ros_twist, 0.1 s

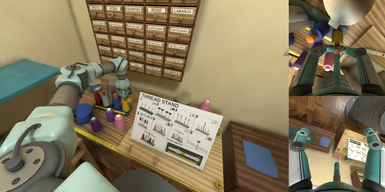R 335 -339 1405, 0 0 -100, 0 100 0, 142, tips 0 -82 147, 71 41 147, -71 41 147. L 542 528 993, -2 1 -100, 96 -26 -2, 11, tips 0 13 145, 12 -7 145, -12 -7 145. Base. Camera 94 48 1536, 63 43 -65, 57 -82 0

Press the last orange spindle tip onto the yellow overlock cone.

right_twist: {linear: {x: 0.004, y: -0.001, z: -0.001}, angular: {x: 0.00, y: 0.00, z: 0.00}}
right_gripper: {position: 0.142}
right_thumb: {thumb_x: 0.000, thumb_y: 0.000, thumb_z: 0.000}
right_index: {index_x: 0.000, index_y: 0.000, index_z: 0.000}
right_middle: {middle_x: 0.000, middle_y: 0.000, middle_z: 0.000}
left_twist: {linear: {x: -0.005, y: 0.000, z: -0.005}, angular: {x: 0.00, y: 0.00, z: 0.00}}
left_gripper: {position: 0.024}
left_thumb: {thumb_x: 0.000, thumb_y: 0.017, thumb_z: 0.009}
left_index: {index_x: 0.000, index_y: 0.000, index_z: 0.000}
left_middle: {middle_x: -0.016, middle_y: -0.002, middle_z: 0.021}
cmd_vel: {linear: {x: 0.000, y: 0.000}, angular: {z: 0.00}}
